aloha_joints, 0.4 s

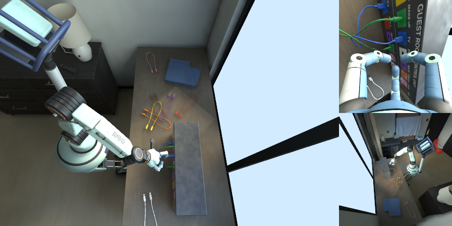R joints 39 5 124 64 29 -45, 414 -228 224, 56 -1 -83, 58 -71 40, 23, tips 0 -19 133, 17 10 133, -17 10 133. Torso joints 217. Base. Camera 369 -411 1208, 13 43 -89, 98 -20 5
[0.676, 0.081, 2.168, 1.113, 0.499, -0.789, 0.16, 0.000, -0.019, 0.133, 0.017, 0.010, 0.133, -0.017, 0.010, 0.133, 0.217, 0.000, 0.000, 0.000]

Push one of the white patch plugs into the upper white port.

[0.864, 0.269, 1.969, 0.979, 0.808, -1.035, 0.16, 0.000, -0.019, 0.133, 0.018, 0.011, 0.133, -0.017, 0.010, 0.133, 0.217, 0.000, 0.000, 0.000]
